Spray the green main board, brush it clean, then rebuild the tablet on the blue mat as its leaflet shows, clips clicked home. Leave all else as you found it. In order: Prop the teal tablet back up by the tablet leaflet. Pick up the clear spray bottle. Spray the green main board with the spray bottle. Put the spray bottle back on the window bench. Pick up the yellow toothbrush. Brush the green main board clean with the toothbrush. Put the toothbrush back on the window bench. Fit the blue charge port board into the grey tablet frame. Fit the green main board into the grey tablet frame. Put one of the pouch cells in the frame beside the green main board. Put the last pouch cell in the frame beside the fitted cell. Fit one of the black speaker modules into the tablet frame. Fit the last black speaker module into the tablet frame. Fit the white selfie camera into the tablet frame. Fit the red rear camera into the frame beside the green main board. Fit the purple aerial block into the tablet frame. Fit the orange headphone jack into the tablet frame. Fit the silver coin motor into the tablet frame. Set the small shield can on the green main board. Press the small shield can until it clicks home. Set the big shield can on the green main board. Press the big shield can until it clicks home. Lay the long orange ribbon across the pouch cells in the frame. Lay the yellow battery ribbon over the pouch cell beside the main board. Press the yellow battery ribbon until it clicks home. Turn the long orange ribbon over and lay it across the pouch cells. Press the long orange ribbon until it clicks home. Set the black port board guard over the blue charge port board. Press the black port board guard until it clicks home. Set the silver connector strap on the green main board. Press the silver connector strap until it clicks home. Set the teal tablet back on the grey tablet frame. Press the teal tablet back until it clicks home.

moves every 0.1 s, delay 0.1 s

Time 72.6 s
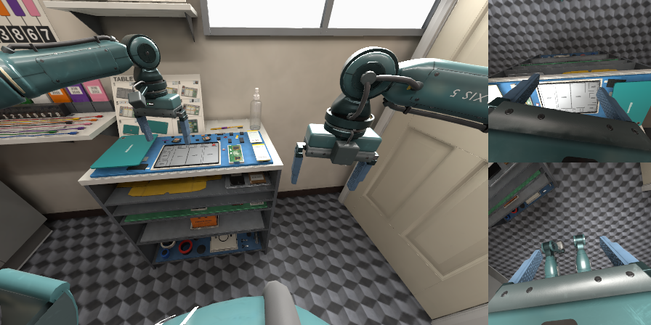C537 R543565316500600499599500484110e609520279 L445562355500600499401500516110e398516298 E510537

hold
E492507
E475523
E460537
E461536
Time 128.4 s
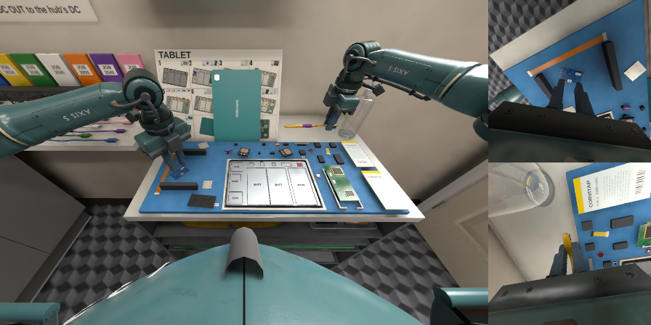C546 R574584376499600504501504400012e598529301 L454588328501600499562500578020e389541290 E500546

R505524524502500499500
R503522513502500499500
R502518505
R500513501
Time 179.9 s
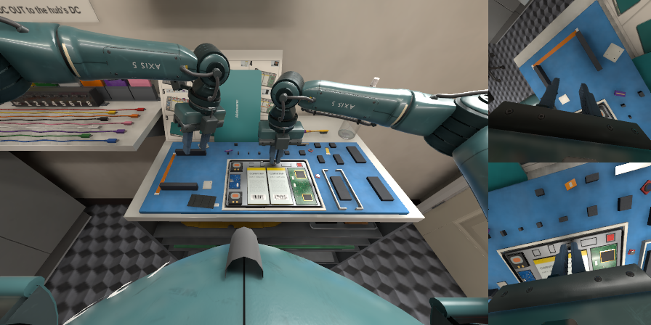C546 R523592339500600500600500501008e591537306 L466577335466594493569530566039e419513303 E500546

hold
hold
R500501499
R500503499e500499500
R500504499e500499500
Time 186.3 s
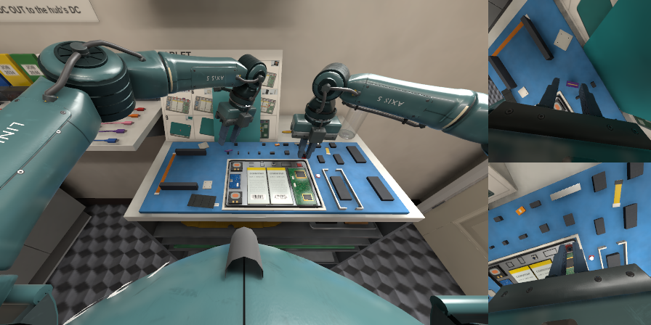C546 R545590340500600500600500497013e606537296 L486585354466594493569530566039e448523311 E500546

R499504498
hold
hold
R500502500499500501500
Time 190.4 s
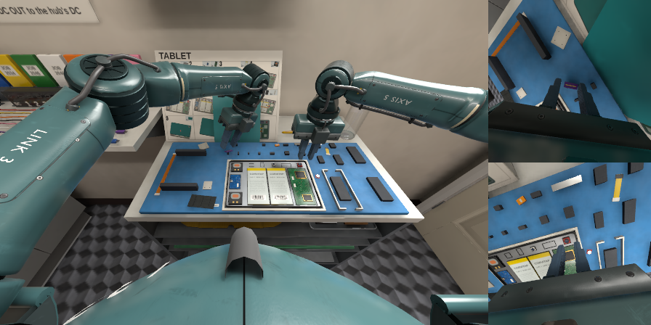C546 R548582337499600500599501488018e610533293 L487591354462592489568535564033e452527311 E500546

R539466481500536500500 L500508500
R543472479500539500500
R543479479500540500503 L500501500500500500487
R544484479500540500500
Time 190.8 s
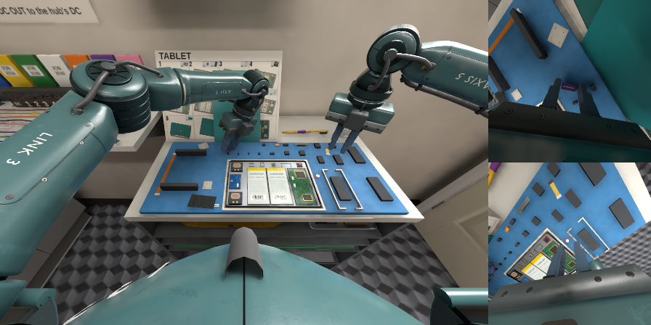C546 R563570330499600501582501443019e619530284 L487593354462592490568535564033e452528311 E500546

R543489479499539500500
R542493479499538500500
R535500483500533500500
R525507488500523499500 L500501500500500500492
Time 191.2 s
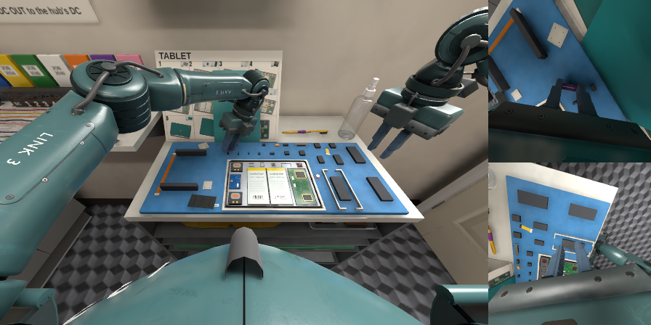C546 R581566322499600501539501408021e629531268 L487593354462592490568535564027e452528311 E500546

R514508493499513499500
hold
R501501500500501500500
hold
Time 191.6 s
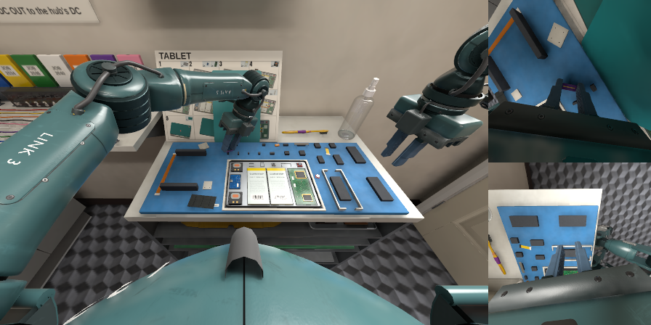C546 R587568319500600500522500403021e632533261 L487593354462592490568535564027e452528311 E500546

hold
L500494500
L502488499501501499500
R500500500 L513482496503507497500
L527482491506514495500
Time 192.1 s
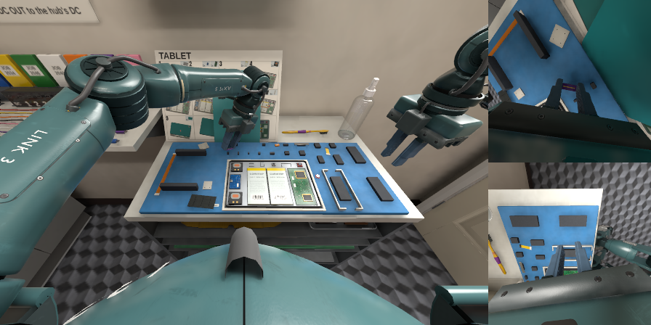C546 R586568319500600500522500403021e632533261 L488590354463592491570534563027e452527311 E500546

L543486486510521493500
L552491483513525491500
L557496481515528491500
L557501481516528492500
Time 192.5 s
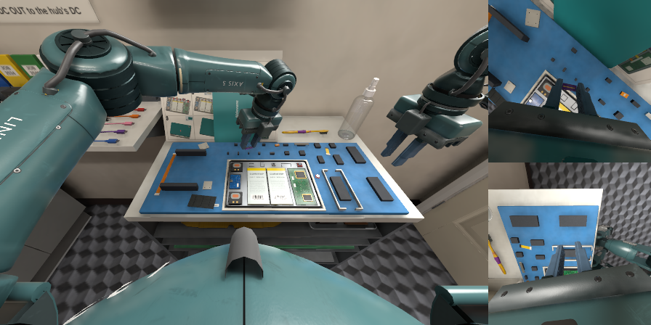C546 R586568319500600500523500403021e632533261 L506585348474595516589517541027e452520309 E500546

L558505480517527493500
L554509481517524494500
L540512486513518496500
L525514492508511498500e515502496
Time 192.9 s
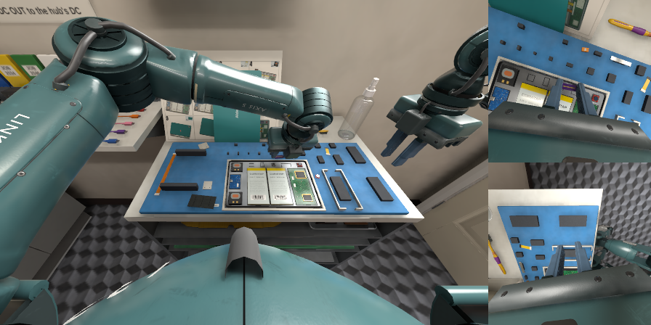C546 R586568319500600500523500403021e631533261 L530588340494589545600503507027e460517308 E500546

Re500498499 L511510497504505499500
hold
hold
hold
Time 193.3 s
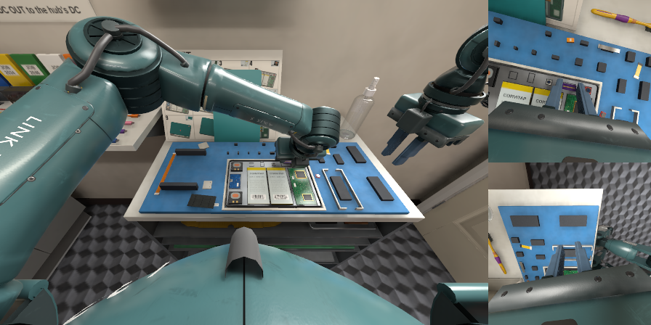C546 R587568319500600500523500403021e632532261 L534590339499587550600501501027e464517306 E500546

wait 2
L500503501
L500505501499500500500
L500505501
L500504500
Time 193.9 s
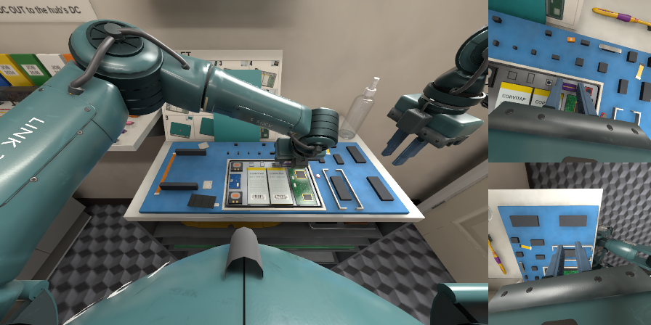C546 R587568319500600500523500403021e632532261 L534592339499587549600501501027e464518307 E500546

L500504500
L500504500
hold
hold
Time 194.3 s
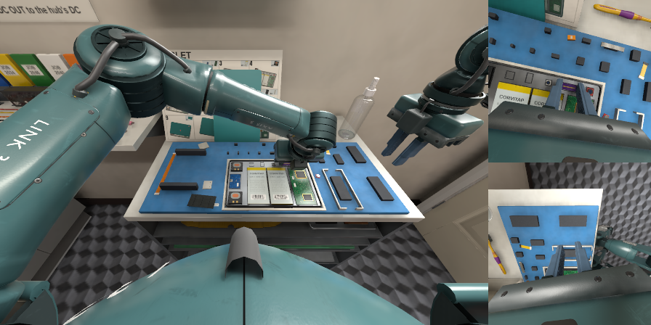C546 R587568319500600500523500403021e632532261 L534593339499587549600501501027e464519307 E500546

hold
L500501500
L500501500500500500510
L500501500500500500505
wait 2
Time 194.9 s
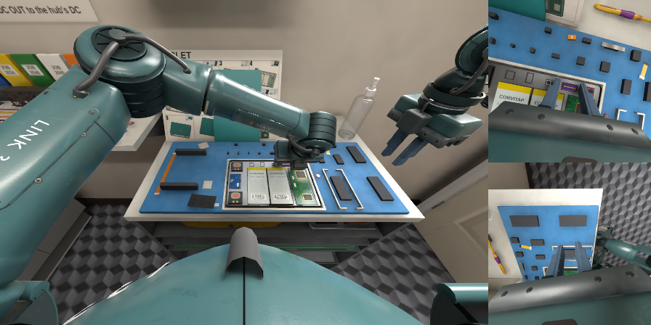C546 R587568319500600500523500403021e632532261 L534593339499587549600501501032e464519307 E500546

R496497503 L500496500
R489492509 L500488500
R477492519 L494480498500504501500
R463495530 L484474495500510503500
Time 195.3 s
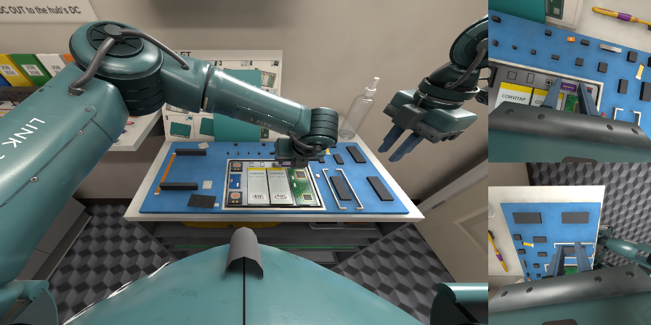C546 R583566322500600500523500403021e630531264 L534590339499587549600501500032e464518307 E500546

R453501538e471489549 L470473491499519506503
R449505540e465488549 L455476487498528509500
R449509540 L446481483496533511500
R449512541 L441485480494535513500
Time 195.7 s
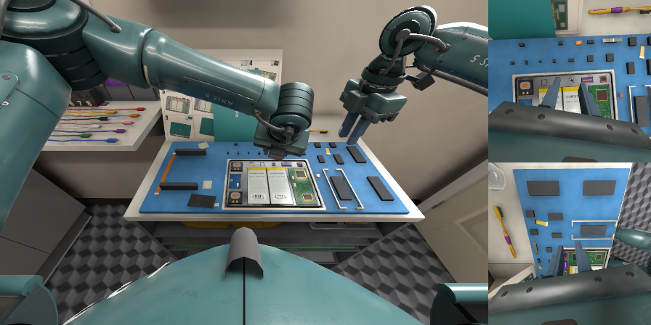C546 R561567339501600500523500403021e614526288 L516579333507589546592512463035e440507305 E500546

R451516541 L440490479493536513504
R451519540 L439493478491537513500e432499481
R454523538 L439495478489536512500e437504477
R456530536 L437497478487535513500
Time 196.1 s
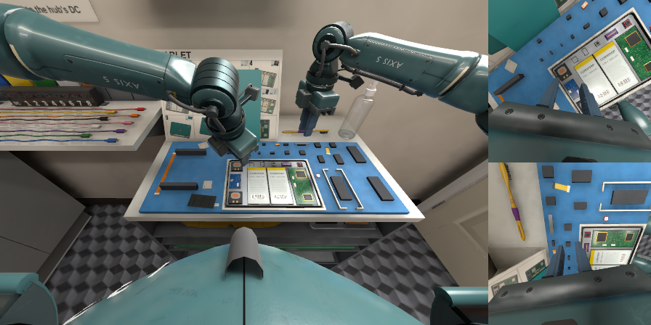C546 R542574354501600500522499403021e600527300 L494575325511594532563519424039e418507300 E500546

R466532528 L437501478486535513500
R480529517 L438503478485534512500
R492521508 L447506480486528510500
L463510485489519508500
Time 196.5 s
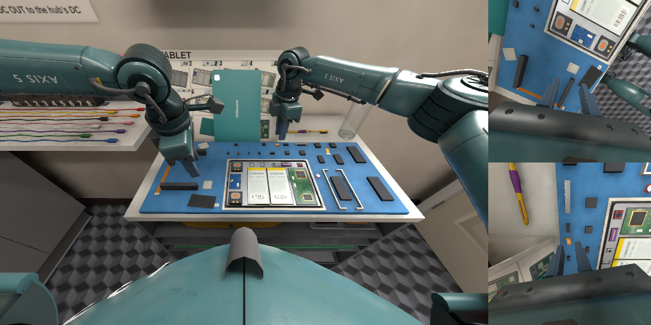C546 R530586363501600500522500403021e583532309 L468575316505599509516508402039e396512289 E500546

R501502501 L479511492493511505500
L491506497
hold
L500500500499500501500
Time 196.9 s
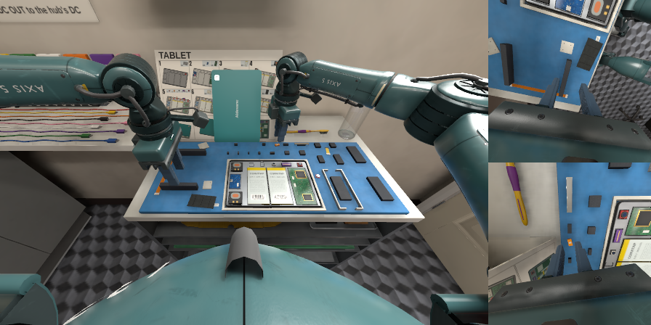C546 R530588364501600500522500403021e582533309 L460578313500600500502500400039e390516285 E500546

hold
hold
R500510500500501500500
R500519500
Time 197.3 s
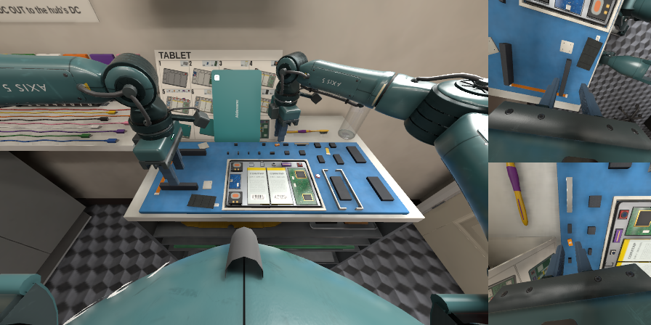C546 R530588364500600501522500403021e583533309 L460578313500600499502499400039e390516286 E500546

R500519500
R500512500
R499506500
hold
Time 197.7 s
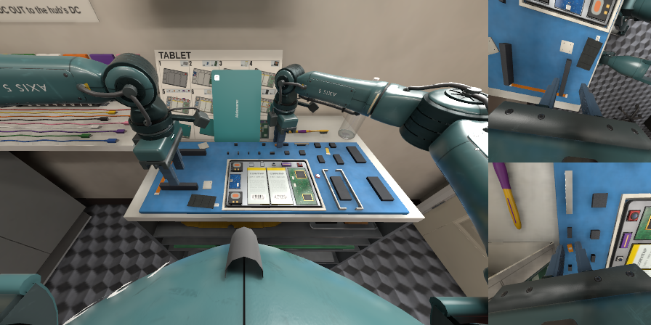C546 R530595364501600501522500402021e583537309 L460578313500600499502499400039e391516286 E500546

R500501500
R500500500500500500479
hold
hold
hold
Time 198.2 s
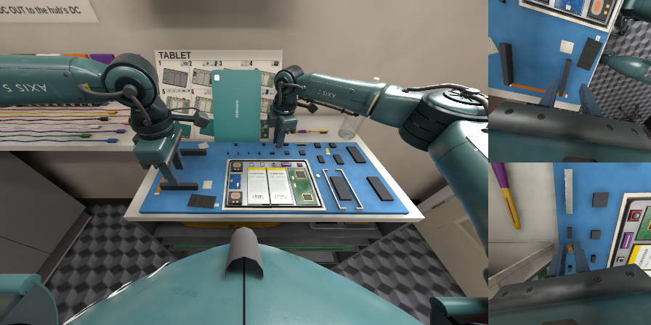C546 R530595364501600500522500402009e582537309 L460578313500600499502499400039e391516286 E500546

hold
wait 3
R500494500
R500487499500499500500
R497482494500491500500
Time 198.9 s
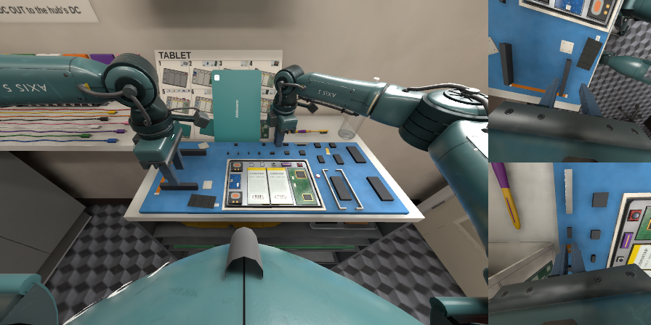C546 R529594364501600500522500402008e582537309 L460578313500600499502499400039e390516286 E500546

R493482488500481500500
R489486482500471500500
R486491479499466500500
R485495478499463500500
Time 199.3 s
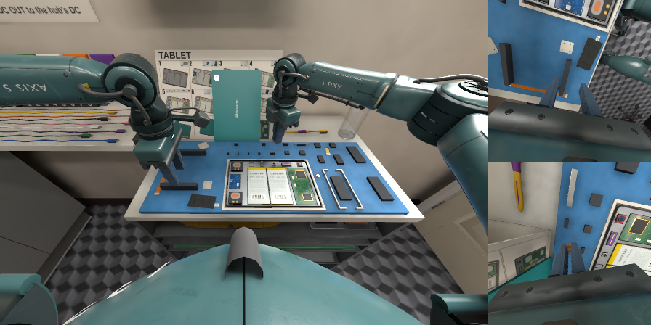C546 R526587358500600501551501414008e584533308 L460578313500600499502499400039e391516286 E500546

R485498478500463500500
R486500477500463500500
R486503477500463500500
R486506478500463500500
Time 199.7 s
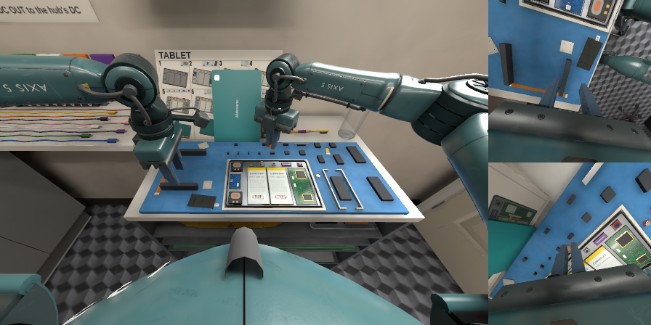C546 R521586349500600501585501448008e585533308 L460578313500600499502499400039e390516286 E500546

R486509479500466500500
R490512484500474500500
R494514490500483500500
R497510495499492500500
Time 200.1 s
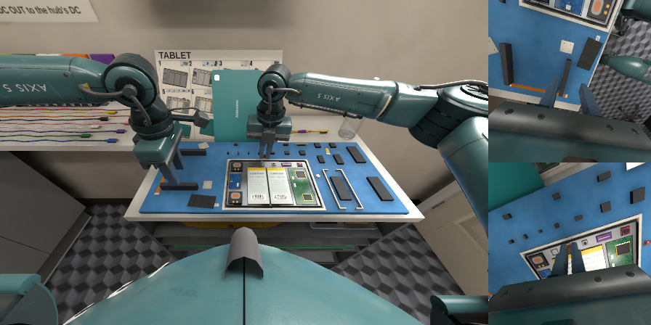C546 R515590340499600501600501496008e585536308 L460578313500600499502499400039e391516286 E500546

hold
R500500500500500500500
hold
R500500500
R499501499
R499503499
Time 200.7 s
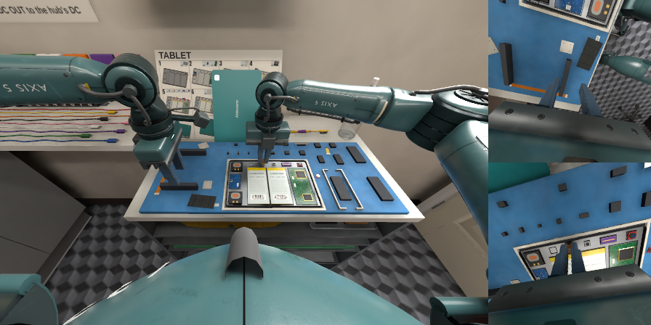C546 R515592340499600501600501500008e585537308 L460578313500600499502499400039e391516286 E500546

R499504499
R500504500
R500504500
R500504500
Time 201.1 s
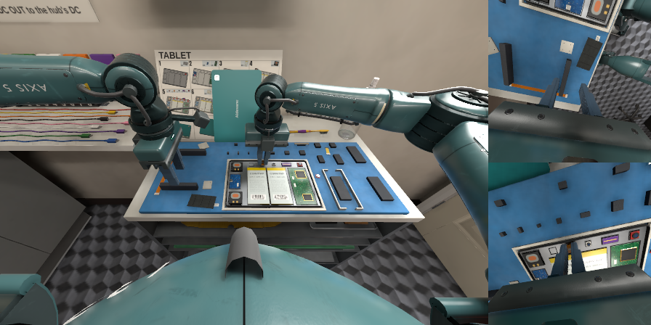C546 R514593339499600500600501500008e584537308 L460578313500600499502499400039e391516286 E500546

hold
hold
R500500500500500500510
R500500500500500500506
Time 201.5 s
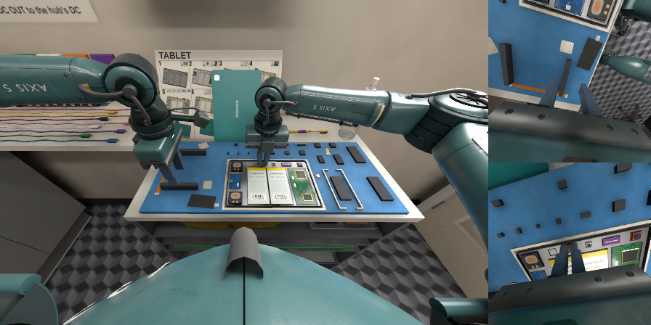C546 R514594339499600501600501500008e584538308 L460578313500600499502499400039e390516286 E500546

hold
hold
R500499500
R500492501
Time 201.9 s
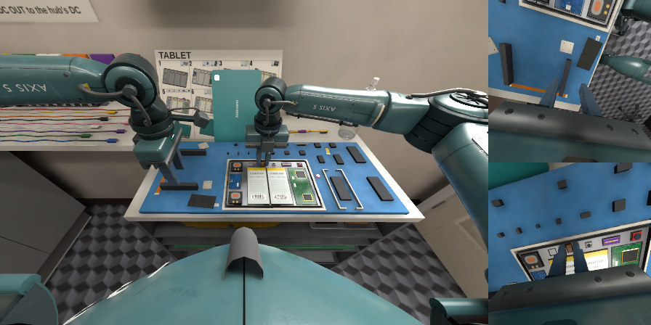C546 R514594339499600500600501500014e584538308 L460578313500600499502499400039e391516286 E500546

R501485500500501500500
R508480498500509500500
R516480495500518500503e513486494
R524483493500527500500 Le500497499
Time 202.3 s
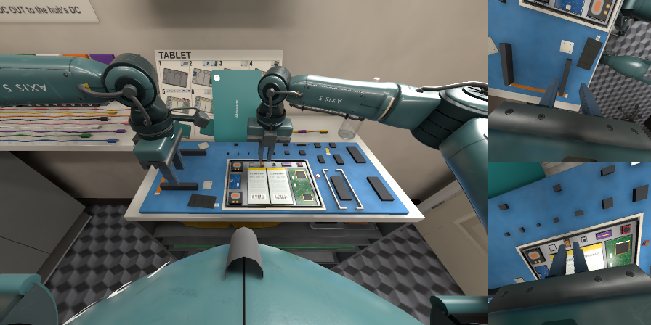C546 R517588339499600501600501492014e586535308 L460578313500600499502499400039e391516286 E500546

R530488491500533500500
R533492491500536500500
R534495491499537500504
R533497490499537500500
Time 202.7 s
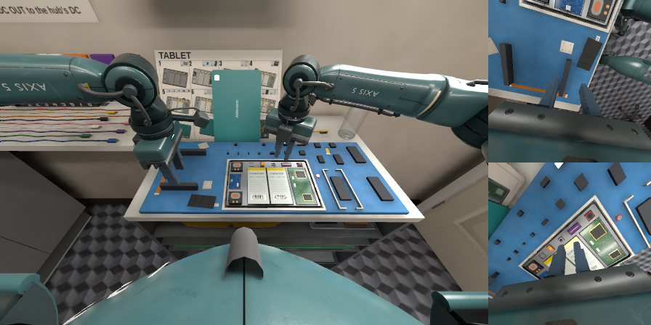C546 R531583335500600501581501441021e599531301 L460578313500600499502499400039e391515286 E500546

R533498490500537500500
R533500490500537500500
R533502491500537500500
R531506491499536500500
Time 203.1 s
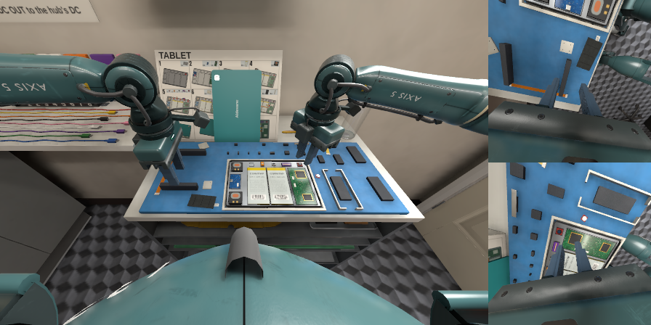C546 R543582331500600501544501410021e608531295 L460578313500600499502499400039e391515286 E500546

R529508491499533500500e521501479
R523511493500526500500
R514511496500516500500
R506508498500508500500
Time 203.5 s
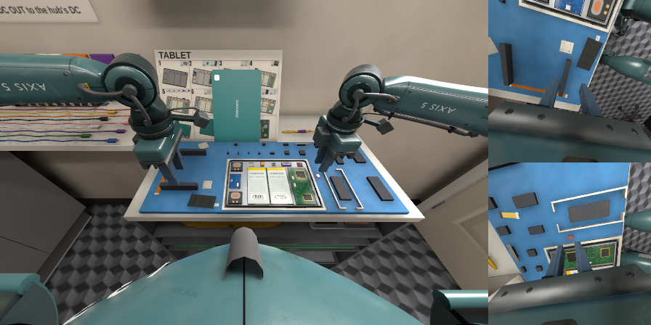C546 R554586328500600500502500400021e617532286 L460578313500600499502499400039e391515286 E500546

hold
R500500500
hold
R500502500
R500509500499500500500
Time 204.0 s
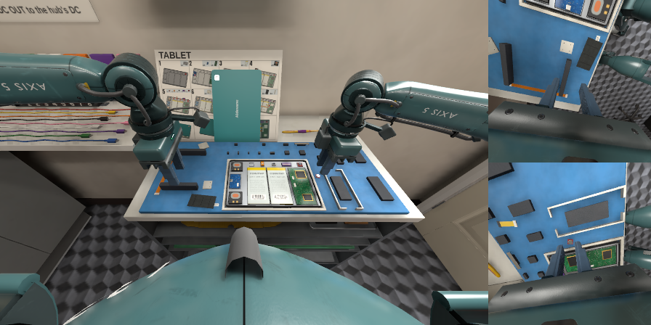C546 R555587328500600500498500400021e618533285 L460578313500600499502499400039e391515286 E500546

R499517499
R499517499
R500512500
R500506500
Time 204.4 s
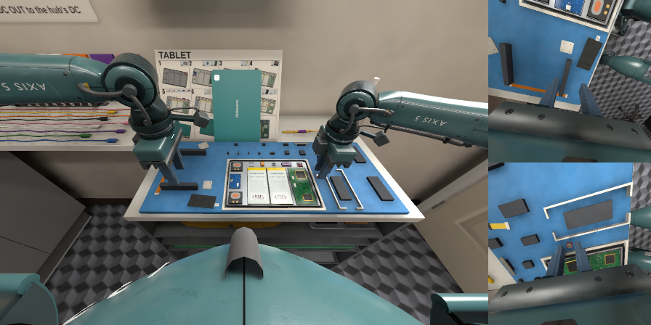C546 R555593328501600499498499400021e618535285 L460578313500600499502499400039e391515286 E500546

R500503500
hold
hold
R500500500500500500479
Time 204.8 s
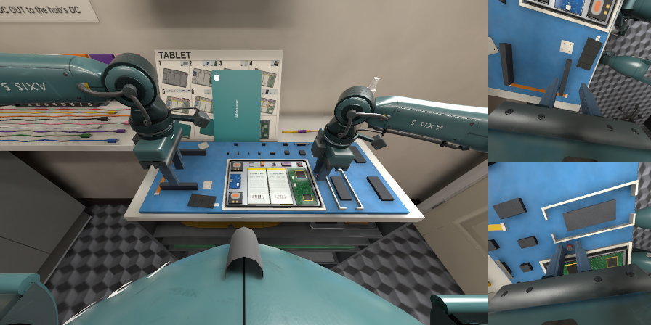C546 R555595328500600500498500400021e618536285 L460578313500600499502499400039e391515286 E500546

hold
hold
hold
hold
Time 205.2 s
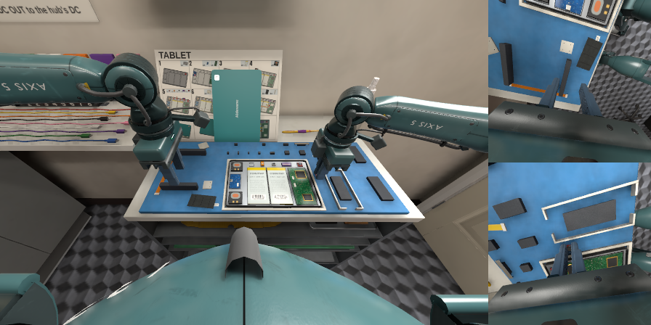C546 R555595328500600500498500400009e618536285 L460578313500600499502499400039e391515286 E500546

hold
R500493500
R498487501500501500500
R488482503500509500500
R476482505500518500500
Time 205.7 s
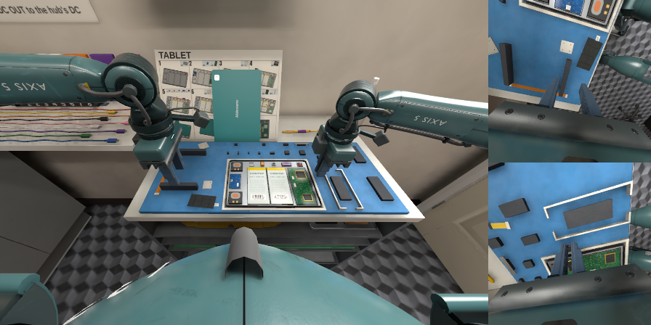C546 R554591328500600500496500400009e618535286 L460578313500600499502499400039e391515286 E500546

R465486508500527500500
R457491510500533500500e468489528
R454495511500536500500
R452498511501538500500
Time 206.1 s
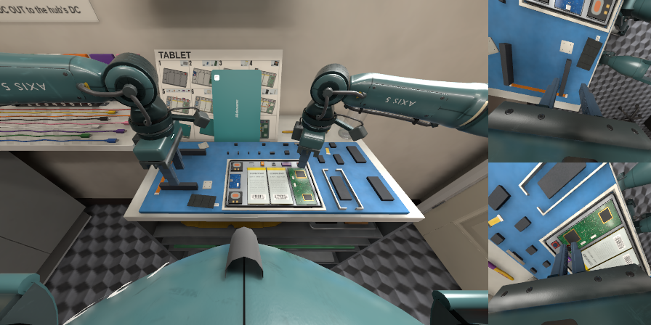C546 R536585332501600499450499414009e603530298 L460578313499600499502499400039e391515286 E500546

R453501511501537500500
R453504511501537501500
R454507511501536501500
R457510510501534500500
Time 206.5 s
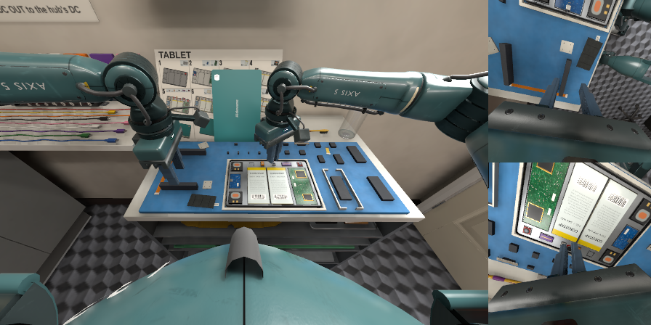C546 R516587336501600499412500452009e586530307 L460578313499600499502499400039e391515286 E500546

R467512508500526500500
R480513505500516501500
R492509503501508501500
R498503501
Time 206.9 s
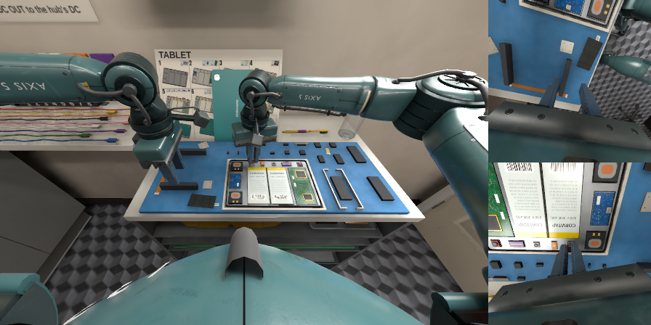C546 R506591338501600499403500477009e577532310 L460578313500600499502499400039e391515286 E500546

R500500500500500500500
hold
R500500500
R499501499
R499503498
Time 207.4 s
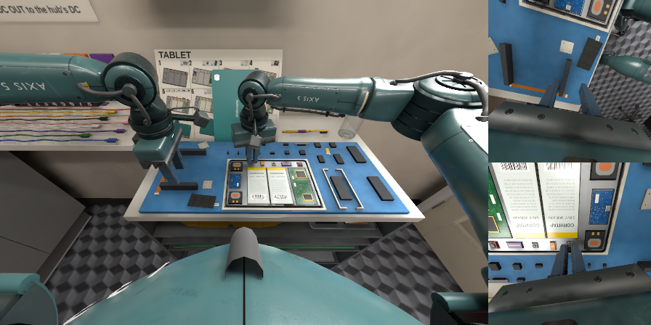C546 R506592339501600499403500478009e576532311 L460578313500600499502499400039e391515286 E500546

R499504499499499500500
R500504500
R500504500500500500500
R500504500
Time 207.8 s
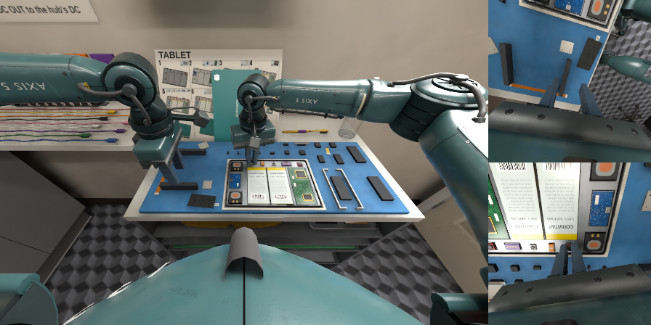C546 R506593338500600499403500477009e576533311 L460578313500600499502499400039e391515286 E500546

hold
hold
R501500500
hold
R500499500
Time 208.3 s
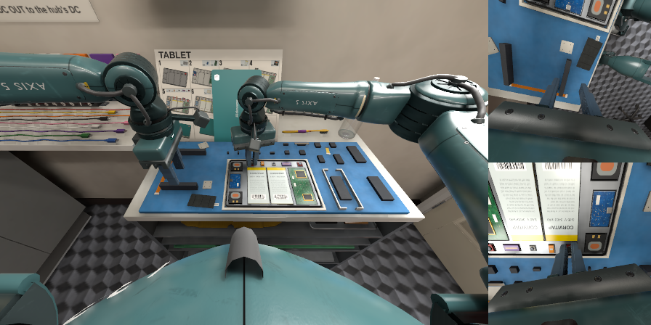C546 R506594338500600499403500477009e576533311 L460578313500600499502499400039e391515286 E500546

R499499500500501500500
hold
R499500501
R500500501
